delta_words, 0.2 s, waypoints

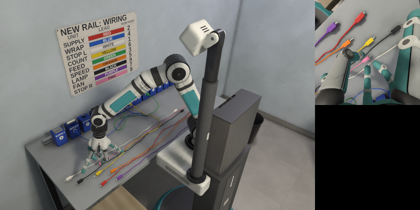R -286 901 824, -11 99 -7, -71 -3 71, 30, tips 0 -23 147, 113 -37 129, 14 19 147, -13 18 147, -111 -36 131. Base. Camera 969, 0 57 82, 100 -1 0

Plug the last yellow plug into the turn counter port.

R left 6 down 13 near 19 tipnear 1 ccw 4 open 1t500500500i500500501m500500500r500500500l499500499 B500500500
